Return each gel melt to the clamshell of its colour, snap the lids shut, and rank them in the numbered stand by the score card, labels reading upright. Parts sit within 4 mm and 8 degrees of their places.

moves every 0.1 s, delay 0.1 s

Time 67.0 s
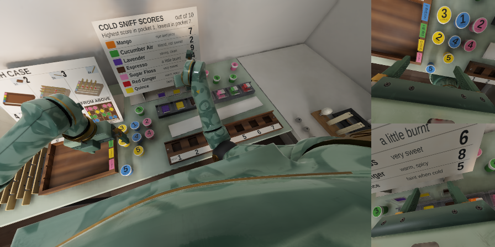C562 R494609370480577561595500531069e533599279 L431606285501600500595499530110e379571238

R501513499e503503495
R504509489e510507490
R506503482e512508487
R509506474e516510481
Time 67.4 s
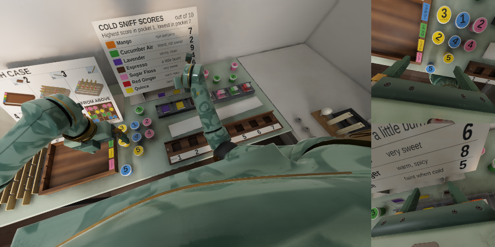C562 R495612369479576562595501531069e535601277 L431606285501600500595499530110e379571238

R510514468e519512474
R510521470e517511470
R509526474e519509473
R506527483e516506480
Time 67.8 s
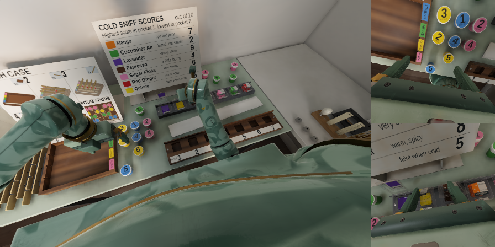C562 R498618356479576561595501531069e541605267 L431606285501600500595499530110e379571238

R503523491e509503486
R501514496
R501505498
R498496498
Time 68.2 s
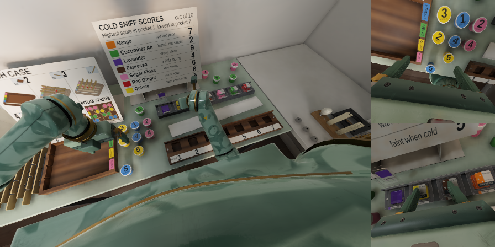C562 R499624353479575562595501531069e546607261 L431606285501600500595499530110e379571239

R495485497
R486470496e493497515
R477463496e488494522
R468467502e481491526
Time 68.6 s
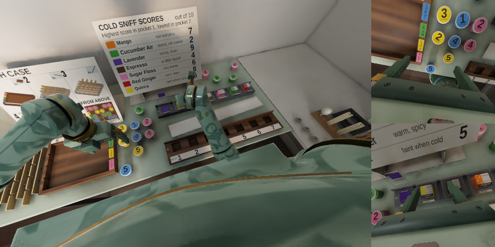C562 R495616352479576561595501531069e544606263 L431606285501600500595499530110e379571238

R462476509e477488530
R463488519e475486529
R466496527e474484526
R476501528500500500500e480485521
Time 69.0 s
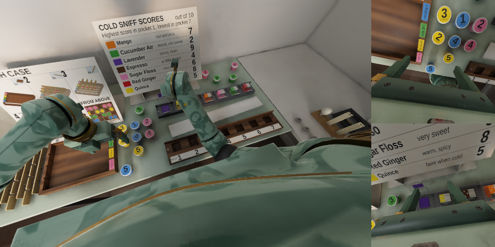C562 R480608357480577561595501531069e535601275 L431606285501600500595499530110e379571238

R487503523e489490515
R495508511e497497505
R501513500e503503496
R505510490499500500500e510506495
